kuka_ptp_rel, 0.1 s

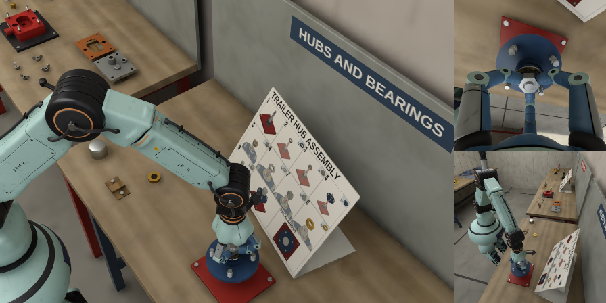R joints 39 35 95 4 46 63, 413 -336 122, 0 -1 -100, -24 -97 1, 22, tips 0 -21 131, 15 10 132, -16 9 132. Torso joints 309. Base. Camera 1 -876 1242, 40 54 -75, 80 -60 -1

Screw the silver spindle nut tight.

PTP_REL {A1 0.00, A2 -0.05, A3 0.11, A4 -0.02, A5 -0.06, A6 12.68}
GRIP(7.5)
